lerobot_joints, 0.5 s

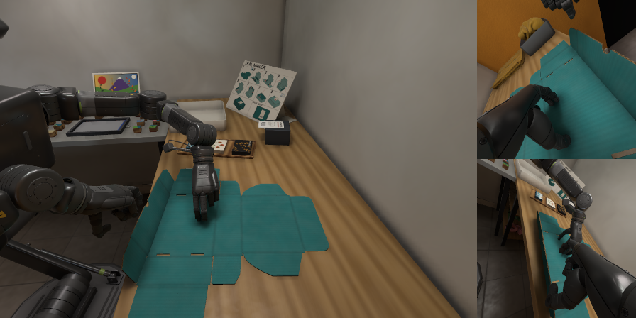R joints 97 63 -84 130 85 -53 12, 407 -123 113, 4 8 -100, 52 85 9, 42, tips 16 19 106, 24 109 112, 6 44 74, -10 41 66, -21 39 60. L joints 89 29 -86 78 105 -56 -40, 562 43 17, 1 -1 -100, -15 99 -1, 70, tips 15 -3 124, 24 -88 125, 6 -88 125, -10 -41 65, -21 -40 58. Torso joints 188. Base. Camera 695 -546 539, -3 86 -51, 100 3 -1
{"right_j1.pos": 96.9, "right_j2.pos": 62.5, "right_j3.pos": -83.7, "right_j4.pos": 130.1, "right_j5.pos": 84.6, "right_j6.pos": -52.6, "right_j7.pos": 11.6, "right_grip.pos": 44, "right_thumb_x.pos": 16.4, "right_thumb_y.pos": 19.4, "right_thumb_z.pos": 106.3, "right_index_x.pos": 24.5, "right_index_y.pos": 109.4, "right_index_z.pos": 111.6, "right_middle_x.pos": 6.2, "right_middle_y.pos": 43.6, "right_middle_z.pos": 74.5, "right_ring_x.pos": -9.8, "right_ring_y.pos": 40.6, "right_ring_z.pos": 66.3, "right_little_x.pos": -21.4, "right_little_y.pos": 39.5, "right_little_z.pos": 60.1, "left_j1.pos": 88.8, "left_j2.pos": 29.1, "left_j3.pos": -86.3, "left_j4.pos": 78.1, "left_j5.pos": 104.6, "left_j6.pos": -56.2, "left_j7.pos": -40.5, "left_grip.pos": 73, "left_thumb_x.pos": 14.7, "left_thumb_y.pos": -3.2, "left_thumb_z.pos": 123.9, "left_index_x.pos": 24.1, "left_index_y.pos": -88.3, "left_index_z.pos": 125.2, "left_middle_x.pos": 5.7, "left_middle_y.pos": -87.9, "left_middle_z.pos": 124.8, "left_ring_x.pos": -9.5, "left_ring_y.pos": -40.7, "left_ring_z.pos": 64.6, "left_little_x.pos": -21.5, "left_little_y.pos": -39.7, "left_little_z.pos": 58.3, "t1.pos": 188.2, "forward.pos": 0.0, "left.pos": 0.0, "turn_left.pos": 0.0}

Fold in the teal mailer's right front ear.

{"right_j1.pos": 100.0, "right_j2.pos": 69.9, "right_j3.pos": -81.8, "right_j4.pos": 124.2, "right_j5.pos": 98.9, "right_j6.pos": -69.6, "right_j7.pos": -7.4, "right_grip.pos": 50, "right_thumb_x.pos": 15.9, "right_thumb_y.pos": 18.9, "right_thumb_z.pos": 106.6, "right_index_x.pos": 24.9, "right_index_y.pos": 122.7, "right_index_z.pos": 107.3, "right_middle_x.pos": 6.2, "right_middle_y.pos": 43.6, "right_middle_z.pos": 74.7, "right_ring_x.pos": -9.8, "right_ring_y.pos": 40.6, "right_ring_z.pos": 66.5, "right_little_x.pos": -21.2, "right_little_y.pos": 39.5, "right_little_z.pos": 60.1, "left_j1.pos": 87.7, "left_j2.pos": 29.3, "left_j3.pos": -86.5, "left_j4.pos": 77.8, "left_j5.pos": 104.6, "left_j6.pos": -55.6, "left_j7.pos": -41.4, "left_grip.pos": 71, "left_thumb_x.pos": 14.6, "left_thumb_y.pos": -5.0, "left_thumb_z.pos": 124.3, "left_index_x.pos": 24.0, "left_index_y.pos": -88.1, "left_index_z.pos": 125.3, "left_middle_x.pos": 6.2, "left_middle_y.pos": -88.8, "left_middle_z.pos": 125.5, "left_ring_x.pos": -9.5, "left_ring_y.pos": -40.7, "left_ring_z.pos": 64.8, "left_little_x.pos": -21.3, "left_little_y.pos": -39.7, "left_little_z.pos": 58.3, "t1.pos": 187.5, "forward.pos": 0.0, "left.pos": 0.0, "turn_left.pos": 0.0}
